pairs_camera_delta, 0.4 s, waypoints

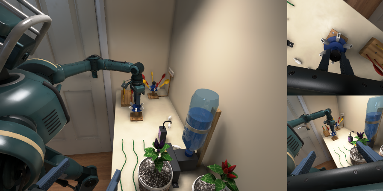R -115 161 308, 20 -28 94, 98 12 -17, 110. L -41 36 890, -3 86 52, -44 -48 76, 26. Base. Camera 619, 4 -85 -52

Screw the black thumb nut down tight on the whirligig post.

R: position x=+0 y=+0 z=+0 rotation rx=+0.0 ry=+0.0 rz=-0.1 | L: position x=-3 y=+0 z=+0 rotation rx=-1.3 ry=+46.3 rz=+28.7 grip=-6 | base forward=+0 left=+0 turn_left=+0.0
